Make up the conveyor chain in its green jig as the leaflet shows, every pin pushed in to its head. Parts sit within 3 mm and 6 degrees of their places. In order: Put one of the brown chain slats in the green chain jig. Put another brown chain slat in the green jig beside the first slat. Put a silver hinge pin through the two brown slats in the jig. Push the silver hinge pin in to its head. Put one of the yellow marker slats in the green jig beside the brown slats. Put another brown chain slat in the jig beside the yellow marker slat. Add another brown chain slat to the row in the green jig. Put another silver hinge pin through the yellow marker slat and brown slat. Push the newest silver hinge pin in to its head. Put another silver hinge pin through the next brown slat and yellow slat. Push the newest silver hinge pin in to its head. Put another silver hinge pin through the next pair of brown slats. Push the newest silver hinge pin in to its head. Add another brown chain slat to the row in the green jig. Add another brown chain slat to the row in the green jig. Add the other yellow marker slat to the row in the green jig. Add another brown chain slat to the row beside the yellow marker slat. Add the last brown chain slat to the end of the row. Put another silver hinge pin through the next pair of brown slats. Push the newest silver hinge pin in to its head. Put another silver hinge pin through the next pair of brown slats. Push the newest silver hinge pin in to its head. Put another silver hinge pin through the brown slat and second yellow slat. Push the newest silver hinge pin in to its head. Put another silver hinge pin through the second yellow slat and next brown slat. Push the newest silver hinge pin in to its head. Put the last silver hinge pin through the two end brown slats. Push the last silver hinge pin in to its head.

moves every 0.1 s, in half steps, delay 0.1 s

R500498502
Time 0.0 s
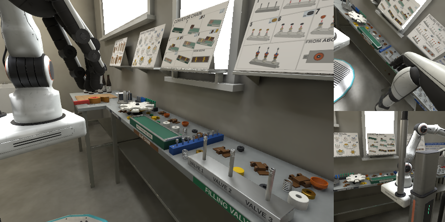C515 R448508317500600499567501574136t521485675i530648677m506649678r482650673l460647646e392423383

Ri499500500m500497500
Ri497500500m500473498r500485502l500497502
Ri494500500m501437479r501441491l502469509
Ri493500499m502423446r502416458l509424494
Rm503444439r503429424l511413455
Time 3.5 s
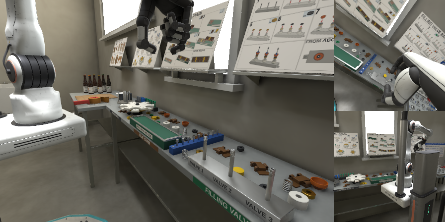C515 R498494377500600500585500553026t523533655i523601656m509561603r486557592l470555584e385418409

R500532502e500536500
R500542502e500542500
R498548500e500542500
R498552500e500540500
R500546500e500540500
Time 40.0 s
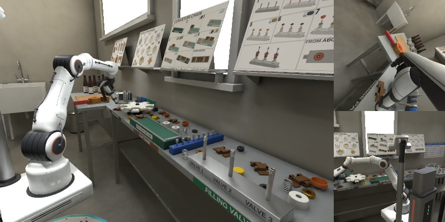C515 R391569597522595523427500568098t522485675i522649676m509562606r486557593l470554583e388503460

Rt500514502i499484502
Rt500516501i499484501
Rt500512500i500488500
Rt500510500i500489500
Rt500512500i500488500
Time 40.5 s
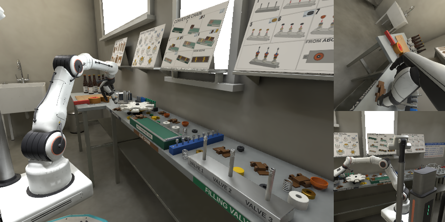C515 R391569597522595523427500568073t521501677i521630678m509562606r486557594l470555585e388503460

Rt500512500i500488500
Rt500510500i500489496
Rt500509499i500488488
Rt500509494i502488480
Rt500510487i501492486
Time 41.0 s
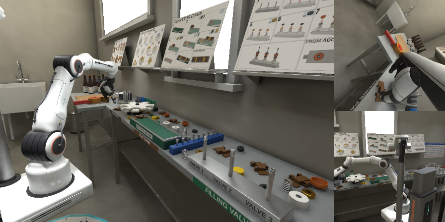C515 R391569597522595523427500568047t521517677i521610673m509562606r486557594l470555585e388503460

Rt501509483i501497491
Rt500503491i500499497
Rt501505490
Rt501506493i498506518m500500499r500500499l500500499
Rt500502497i498510519m500499500
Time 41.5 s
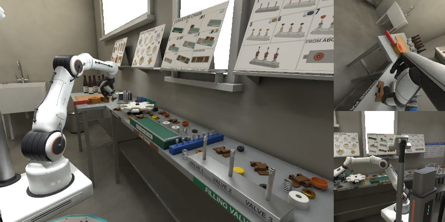C515 R391569597522595523427500568031t522529660i523601657m509562606r486557594l470555585e388503460

Rt501500498i501498494m500499500
Rt499499504i501493490m500500499
Rt500504502i501490490m500500496r500501496l501501497
Rt500509499i501492498m500499495r500500496l501501496
Ri501493497m500500495r500500496
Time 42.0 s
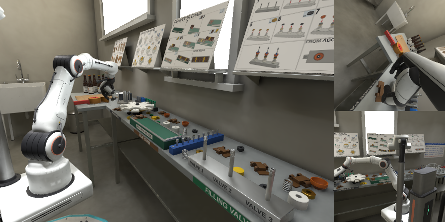C515 R391569597522595523427500568027t522533658i522601662m509562604r486557592l470555583e388503460

Rt501505497m500500495r500500496l501501496
Rt501497499i500503496m500501503r500500503l500499503
Rt500492500i499507497m500500507r500501505
Rt500492500l500498504
Rr500500502l500500502
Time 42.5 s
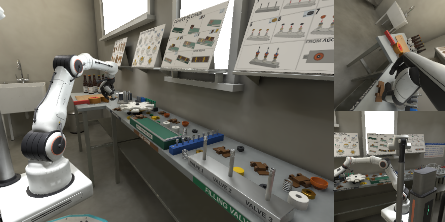C515 R391569597522595523427500568020t524537655i524597657m509561603r486557591l470555582e388503460

Ri500501500
hold
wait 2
R511510502502492500500
R522524508502484500500
R535540514504476497500
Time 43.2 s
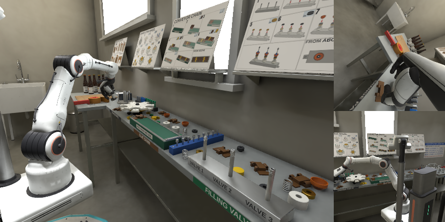C515 R391570597522594525426500567028t523532655i523601657m509561606r486557593l470555584e389503461

R542546519506468497500
R542546517504468499500
R537540516504474499500
R526530510504482499500
R515518505502488500500
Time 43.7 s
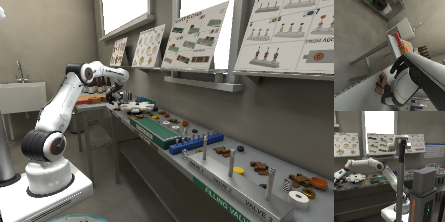C515 R401582602517593533411500545028t523532655i523601657m509561606r486557593l470555584e396512471

R507506503
R502500500
hold
hold
R498502498
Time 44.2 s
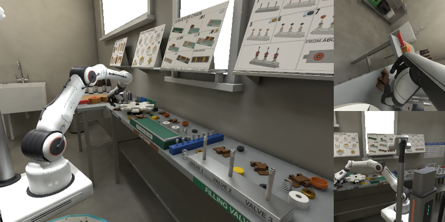C515 R403585604515593534409500541028t523532655i523601657m509561606r486557593l470555584e398515473

R496510501
R496520501
R500524498
R499514496
hold
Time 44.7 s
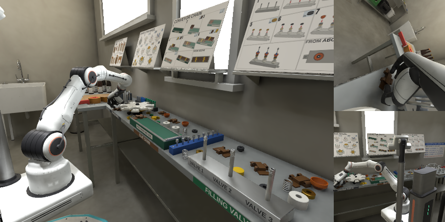C515 R403590604515593534409500541027t523532655i523601656m509561606r486557593l470555584e398516474

hold
hold
Rt501508500i501495500
hold
Ri501495500
Rt500499499i500499499
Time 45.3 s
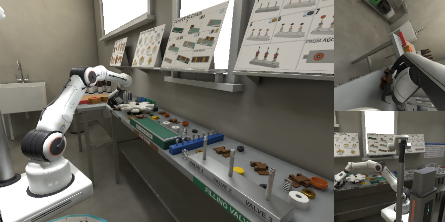C515 R402589604515593534409500541020t524538655i524597657m509561606r486557593l470555584e398515474

Rt500502498i501495498m500500497r499500498l500501498
Rt500506498i501492497m500499495r500500496l501501496
Rt500509497i501492497r500500496
Rt501509498i501492498m500500495r500500496l501501496
Rm500500495r500500496l501501497
Rt501509498r500500496l501501497
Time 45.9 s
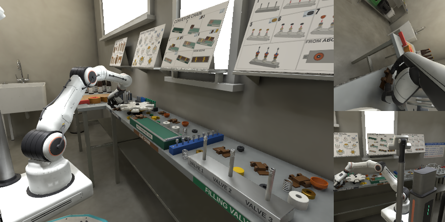C515 R402590604515593534409500541019t524538654i524595656m509561599r486557588l470557579e398515474

Ri501492497m500500496r500501496l500501497
R500488498m500500496r500501496l500501497
R501472496
R500456490500506498500m500501496r499501496l500501497
R500446478500518498500
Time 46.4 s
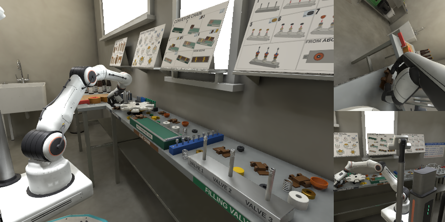C515 R403586604515593534409500541019t524538655i524595656m509561593r486558583l470558575e398515473

R501436461499532496500
R508424444497546496500m500502498r500502499l500501499
R520424427495556497500
R534434417495560497500
R547446410497562496500r499502499
